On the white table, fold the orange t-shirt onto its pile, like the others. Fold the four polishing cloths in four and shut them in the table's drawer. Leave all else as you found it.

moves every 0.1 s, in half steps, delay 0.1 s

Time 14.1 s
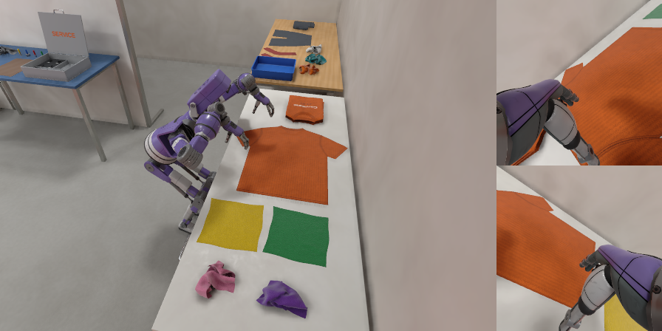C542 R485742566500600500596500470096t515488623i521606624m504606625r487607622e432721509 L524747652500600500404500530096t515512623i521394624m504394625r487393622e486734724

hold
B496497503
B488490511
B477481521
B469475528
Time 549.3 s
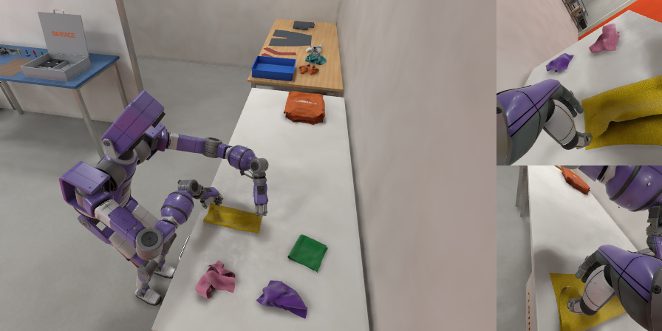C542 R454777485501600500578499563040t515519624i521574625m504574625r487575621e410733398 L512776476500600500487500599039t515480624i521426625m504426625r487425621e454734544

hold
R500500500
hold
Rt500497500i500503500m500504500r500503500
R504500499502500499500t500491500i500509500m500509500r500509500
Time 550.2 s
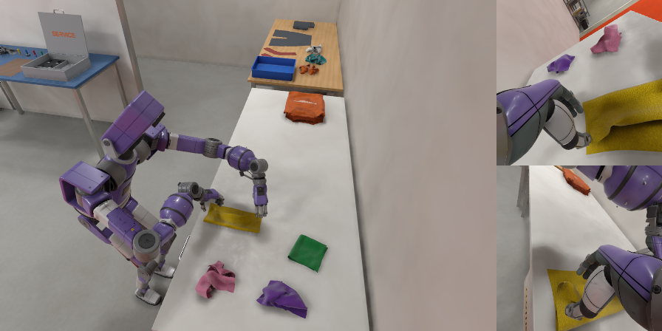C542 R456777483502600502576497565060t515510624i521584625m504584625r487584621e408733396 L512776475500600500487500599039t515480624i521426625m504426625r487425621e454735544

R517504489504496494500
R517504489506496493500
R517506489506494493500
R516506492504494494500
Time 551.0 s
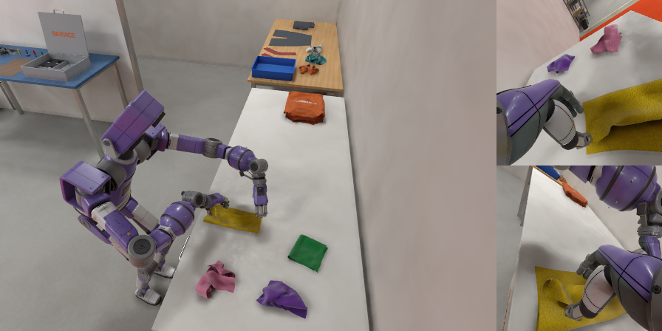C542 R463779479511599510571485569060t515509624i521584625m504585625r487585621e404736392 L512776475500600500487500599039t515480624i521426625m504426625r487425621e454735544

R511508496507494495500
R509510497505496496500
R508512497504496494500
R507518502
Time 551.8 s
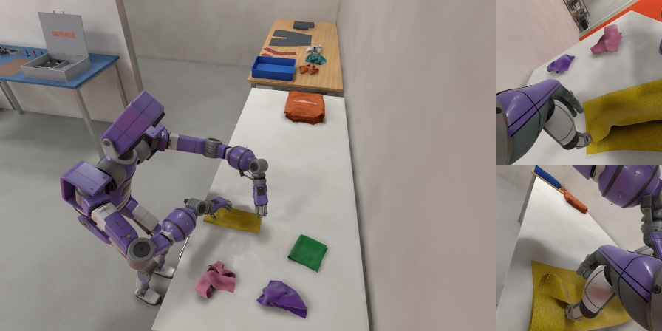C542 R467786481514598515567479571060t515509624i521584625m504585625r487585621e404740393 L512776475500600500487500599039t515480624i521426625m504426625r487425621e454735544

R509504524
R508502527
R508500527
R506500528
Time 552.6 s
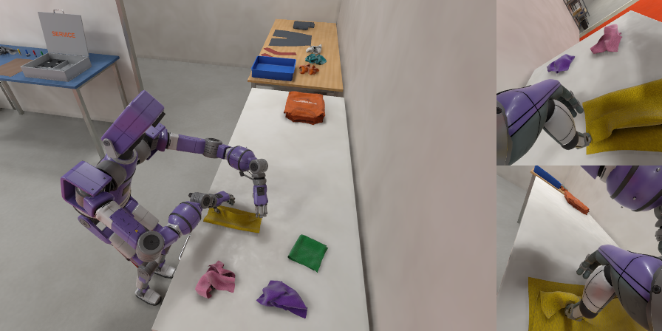C542 R470786492514598515567479571060t515509624i521584625m504585625r487585621e409742402 L512776475500600500487500599039t515480624i521426625m504426625r487425621e454735544

R502500512
hold
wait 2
L497500499t500506500i500494500m500494500r500495500
L495502498503502501500t500510500i500489500m500490500r500490500
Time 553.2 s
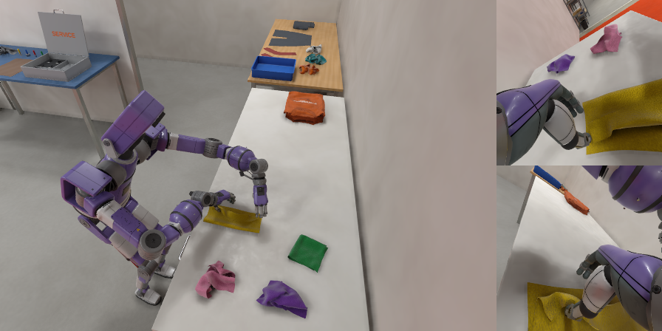C542 R470786493515598515567479571060t515509624i521584625m504585625r487585621e410742404 L512776475500600500487500599040t515481624i521426625m504426625r487425621e454735544

L490502497504502500500
L487500494506502500500
L487502494509502501500
L487502494509502501500
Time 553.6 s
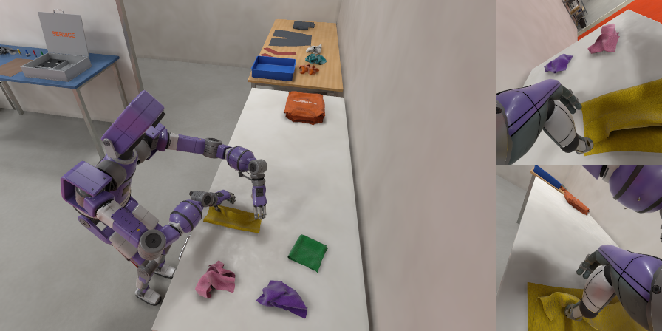C542 R470786493514598515567479571060t515509624i521584625m504585625r487585621e410742404 L510777475500600504489496599059t515490624i521416625m504416625r487415621e454734543

L488504496509502501500
L488504496509504501500
R500500500501498502500 L488504496509504501500
L489506498509504501500
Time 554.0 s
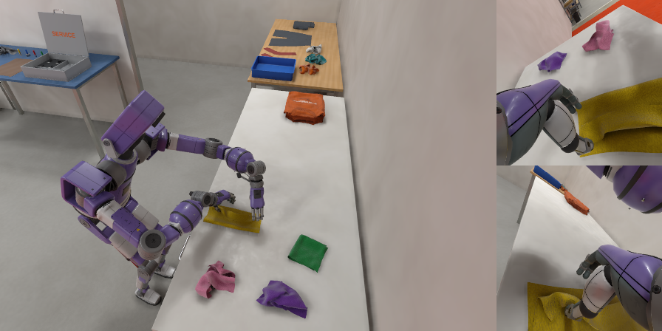C542 R470786493514598515567479572060t515509624i521584625m504585625r487585621e410742403 L508777474499599510491490599059t515490624i521415625m504416625r487415621e455734542

R500500500500500500500 L491506499509502501500
L494506500509502501500
L494506500509504501500
L496510500507504502500
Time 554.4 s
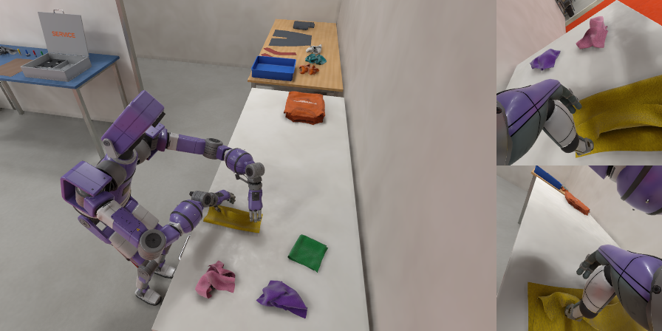C542 R470786493514598515566479572060t515509624i521584625m504585625r487585621e410742403 L506779474499599517493483598059t515490624i521415625m504416625r487415621e455733540

L496514500504502500500
L496518501504502500500
R501502502 L498524507
L499528509
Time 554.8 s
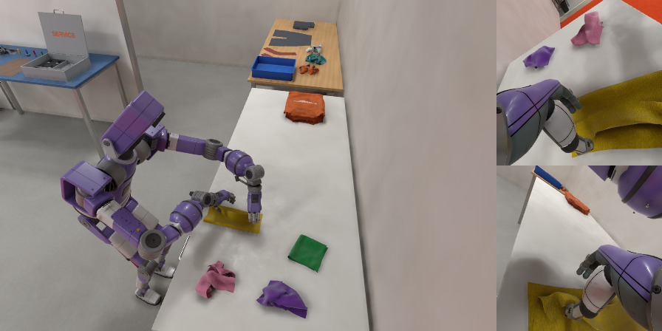C542 R470786493514598515566479572060t515509624i521584625m504585625r487585621e410742404 L505782474499598521495479598060t515490624i521415625m504416625r487415621e455734539

R501500502 L500522513
R501500504 L502514516
R503500508 L506506521
R502502512 L505504526
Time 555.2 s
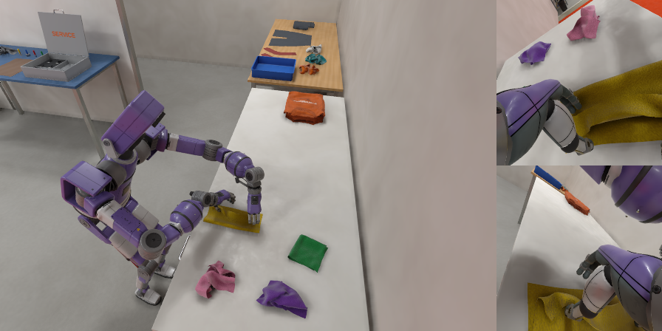C542 R471787494514598515566479572060t515509624i521584625m504585625r487585621e410742404 L505786478499598521495479598060t515490624i521415625m504416625r487415621e454736542

R501500515 L506502528
R502500516 L506500528
R504500516 L505500526
R504500516 L503500526
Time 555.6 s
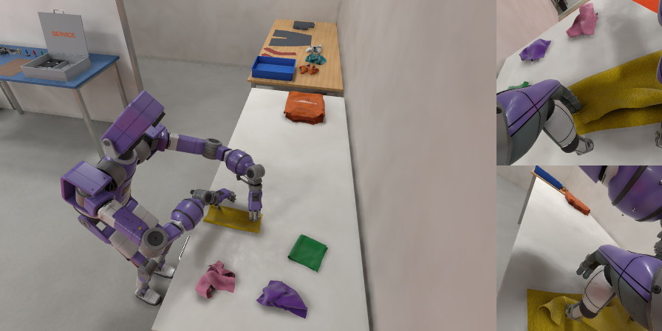C542 R471787497514598515566479572060t515509624i521584625m504585625r487585621e412742407 L506786483499598521495479598060t515490624i521415625m504416625r487415621e454736545

R502500516 L505500524
R501500515 L504500522
R502500512 L504502516
R503500508 L502500510
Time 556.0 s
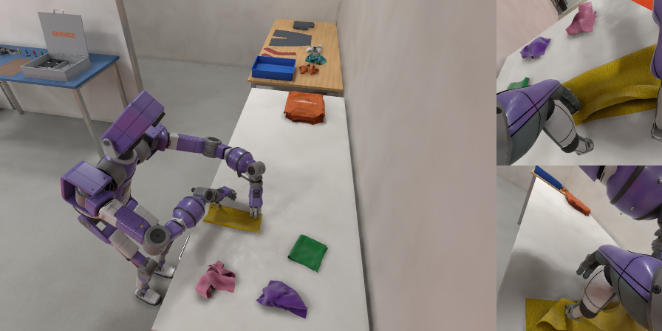C542 R472787500514598515566479572060t515509624i521584625m504585625r487585621e413742410 L507786488499598521495479598060t515490624i521415625m504416625r487415621e453736548

hold
R500500500 L501500502
hold
hold
hold
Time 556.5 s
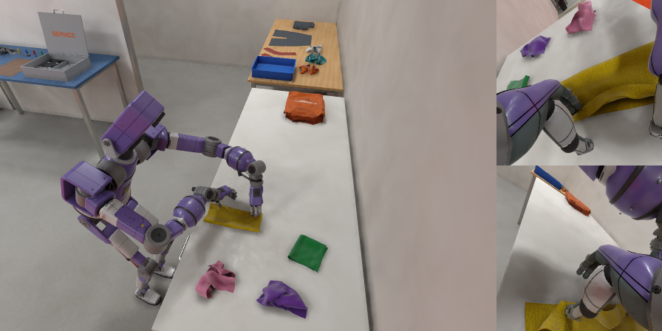C542 R472787501514598515566479572060t515509624i521584625m504585625r487585621e413743410 L507787489499598521495479598060t515490624i521415625m504416625r487415621e453736548

R499500503 L501500497t500495500i500503500m500503500r500503500
R500500504 L502500495497500499500t500493500i500505500m500505500r500505500
R498500507 L502500495r500505500
R498502507 L503502497498500501500t500495500i500505500m500505500r500505500
R496502506 L503502497496500501500t500497500i500505500m500505500r500505500
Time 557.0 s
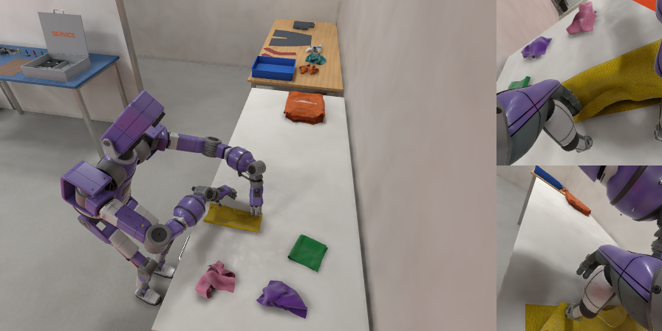C542 R472787502514598515566479572060t515509624i521584625m504585625r487585621e413743411 L508787488499598520495480598049t515484624i521420625m504420625r487420621e453736548

R498500505 L504502494t500497500i500505500m500505500r500505500
R498500507 L503502497497498499500t500497500i500505500m500505500r500505500
R498500507 L502500495t500497500i500505500m500505500r500505500
R496500508 L503502497497500499500t500497500i500505500m500505500r500505500
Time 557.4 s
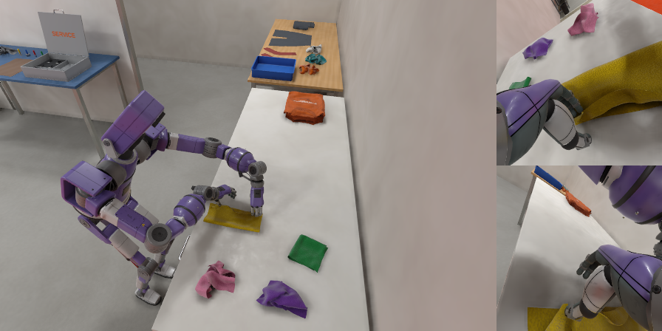C542 R471787503514598515566479572060t515509624i521584625m504585625r487585621e413743412 L509787487499598518494482598039t515481624i521426625m504426625r487426622e453737547

R496500506 L504502494t500497500i500505500m500505500r500505500
R498500505 L503502497496500501500t500496500i500505500m500505500r500505500
R498500505 L503500497i500505500m500505500r500505500
R498500507 L503502497497500499500t500496500i500505500m500505500r500505500
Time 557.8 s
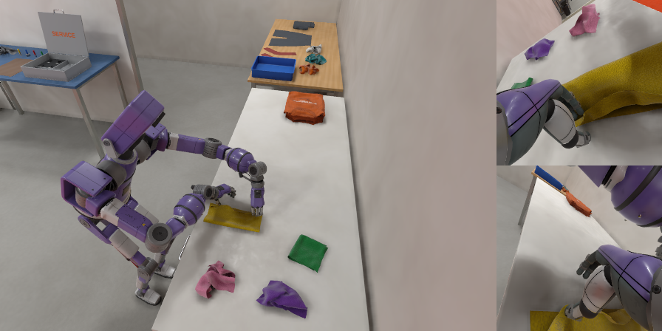C542 R470787504514598515566479572060t515509624i521584625m504585625r487585621e414743413 L509787486499599515495485599030t515477624i521432625m504433625r487432621e453737546

R498502507 L504502494497500499500t500496500i500505500m500505500r500505500
R498502505 L502502495t500496500i500505500m500505500r500505500
R498500505 L502500495497500499500t500496500i500505500m500505500r500505500
R498500507 L502500495497500499500t500496500i500505500m500505500r500505500
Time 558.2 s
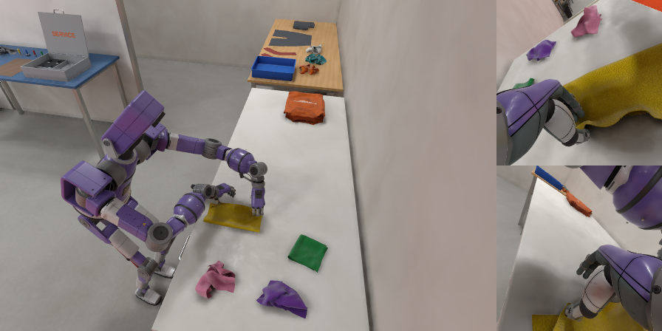C542 R470787506514598515567479572060t515509624i521584625m504585625r487585621e414744414 L510788485499599514495486599019t515473624i521438625m504439625r487438622e453737546

R498500507 L503502497496500501500t500496500i500505500m500505500r500505500
R498500505 L504502494t499496500i500506500m500505500r500505500
R498500505 L503502497497500499500t499495500i500506500m500505500r500505500
R498500507 L502502495497500499500t500495500i500506500m500505500r500505500
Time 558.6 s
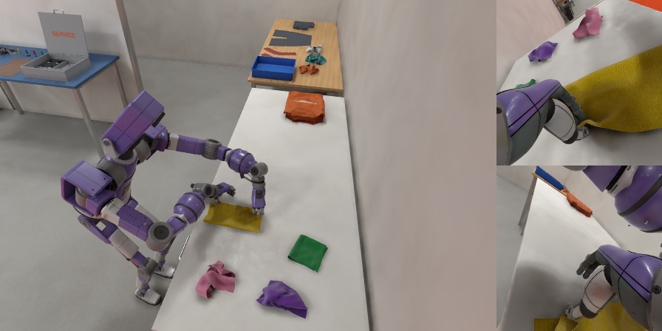C542 R470787507514598515566479572060t515509624i521584625m504585625r487585621e414744415 L511788484499599512495488599009t515468624i521444626m504445625r487444622e453737545

R498500507 L503502497t500495500i500506499m500505500r500505500
L503500497498500501500t500495500i500507499m500505500r500505500
Lt500495500m500505500r500505500
Lt500493500
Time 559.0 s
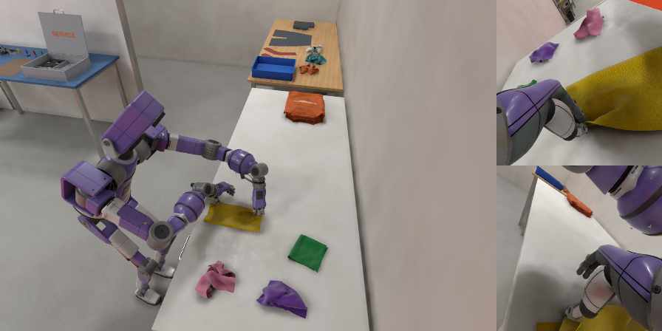C542 R469787508514598515566479572060t515509624i521584625m504585625r487585621e414744415 L511788483499599510494490599000t515465625i521449626m504449626r487450622e453738544

Lt500496499i500502499m500502499
Lt502482494i499510496m501507496
Lt504468486i498518492m501511494
Lt505460479i497522488m502514492
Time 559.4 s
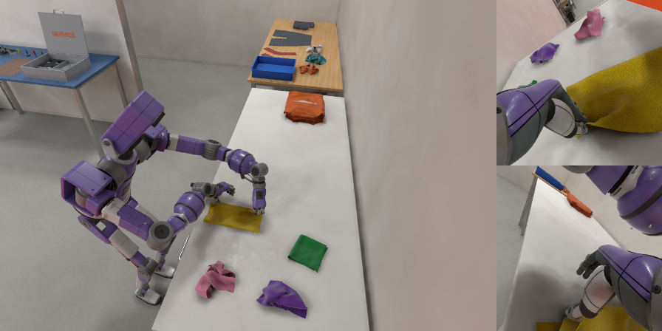C542 R469787508514598515566479572060t515509624i521584625m504585625r487585621e414744415 L511788483499599510495490599000t515463625i521452625m504452625r487453622e453738544

Li497521489m501509495
Lt507467482
hold
hold
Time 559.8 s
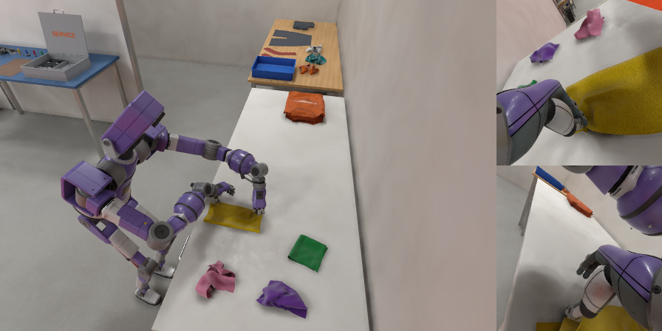C542 R469787508514598515566479572060t515509624i521584625m504585625r487585621e414744415 L511788483499599510495490599000t513454622i521456624m504453625r487453622e453738544

hold
R500494500 L500496500t506476487i498513493m500508495r500498500
R503486501 L501490502497500499500t504495496i500498499m499494499r500492500
R505476502 L501482502t502518502i501479503m499482501r499474502e500490511
R507472502 L501480504496498500500t503527503i501472502m500474502r499479501e500488513
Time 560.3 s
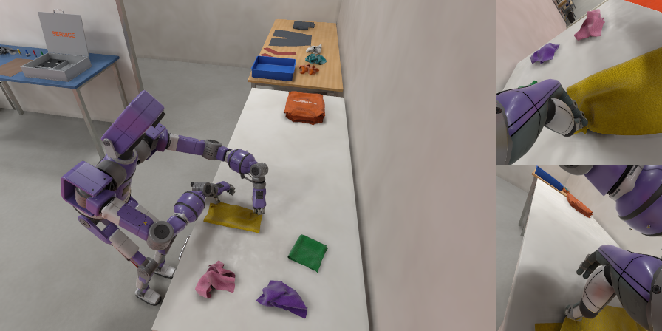C542 R470785508514598515566479572060t515509624i521584625m504585625r487585621e415743415 L511787483500600509495491599000t512453621i521453624m502451624r487448622e453737545

R508478499 L503478503496496500500t503528504i500475502m501479502r500482500
R510488498 L503480501496494500500t501516501m501488499r501492498
R509494495 L502482499496490500500i499495499m501496499
R507496491 L504484499496488500500
